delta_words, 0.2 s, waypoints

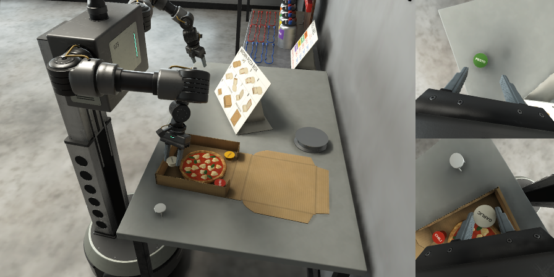R -145 916 1011, -17 94 -30, -87 0 50, 46. L -53 918 1882, 22 94 26, 77 0 -64, 72. Base. Camera 1022, 0 62 78, 100 0 0

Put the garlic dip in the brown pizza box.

R right 0 tipaway 0 close 4 L right 12 down 36 away 39 tipaway 0 B500500500
